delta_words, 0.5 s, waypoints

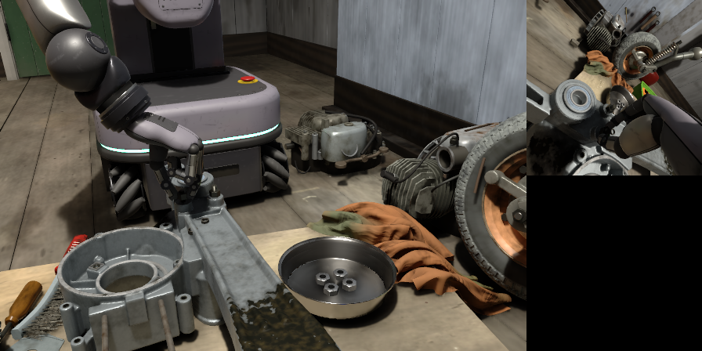R -116 254 554, 0 100 0, 100 0 4, 3, tips 13 28 104, 13 50 105, 5 37 54, -8 36 48. Camera 465, -1 39 92, 100 4 0

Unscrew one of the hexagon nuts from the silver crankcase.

R left 1 cw 3 open 2t500498500i500501500m500500500r500500500
